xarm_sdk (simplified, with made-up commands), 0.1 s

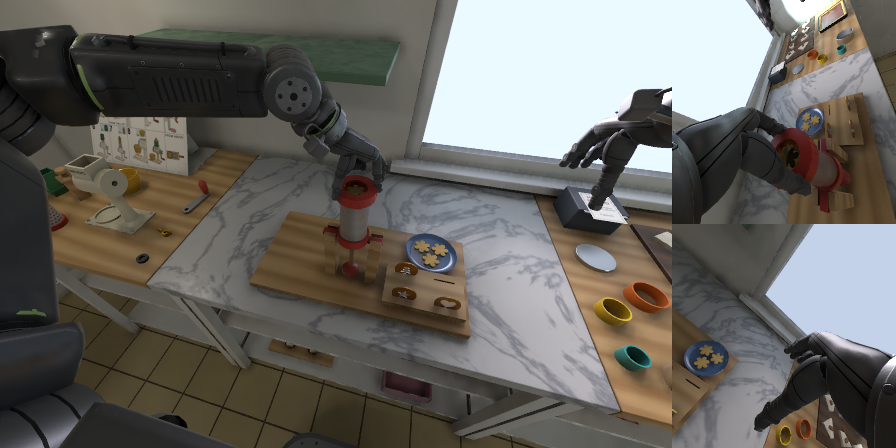R 508 -240 1139, 0 0 -100, 100 0 0, 81, tips 13 -10 103, 18 89 104, 3 90 105, -11 90 102, -24 88 86. L 493 74 1075, 0 1 -100, -58 82 1, 67, tips 14 2 106, 20 -79 107, 5 -78 105, -8 -34 51, -18 -33 46. Base. Head 14 46. Camera 132 20 1360, 68 17 -72, 25 -97 0
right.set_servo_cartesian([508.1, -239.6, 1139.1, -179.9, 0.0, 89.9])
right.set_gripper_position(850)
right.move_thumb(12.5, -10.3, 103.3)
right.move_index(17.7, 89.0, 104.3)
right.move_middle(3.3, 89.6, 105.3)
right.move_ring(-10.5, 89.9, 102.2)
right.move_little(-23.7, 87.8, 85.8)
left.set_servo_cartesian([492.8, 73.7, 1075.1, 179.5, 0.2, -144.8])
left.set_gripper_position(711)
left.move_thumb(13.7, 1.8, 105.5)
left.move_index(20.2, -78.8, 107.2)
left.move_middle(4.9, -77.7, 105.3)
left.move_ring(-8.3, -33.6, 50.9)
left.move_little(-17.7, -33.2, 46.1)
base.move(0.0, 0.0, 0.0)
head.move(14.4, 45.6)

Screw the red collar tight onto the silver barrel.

right.set_servo_cartesian([508.1, -239.6, 1139.2, -179.9, -0.1, 89.9])
left.set_servo_cartesian([493.3, 73.5, 1074.5, 180.0, 0.1, -174.0])
left.set_gripper_position(554)
left.move_thumb(14.3, -36.7, 103.4)
left.move_index(18.7, -64.5, 108.3)
left.move_middle(5.0, -56.4, 101.2)
left.move_ring(-8.3, -33.6, 49.2)
left.move_little(-17.5, -33.2, 44.9)
base.move(0.1, 0.1, 0.0)
